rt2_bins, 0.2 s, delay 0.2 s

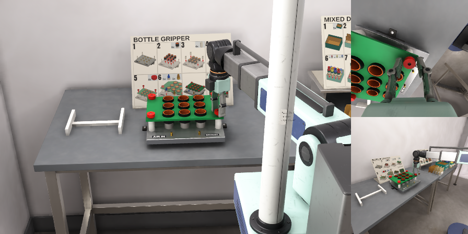R 687 197 113, 0 0 -100, -92 -40 0, 37. Camera -847 385 923, 88 -2 -48, -4 -100 -3

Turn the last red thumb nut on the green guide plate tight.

0 128 128 128 127 129 213 157
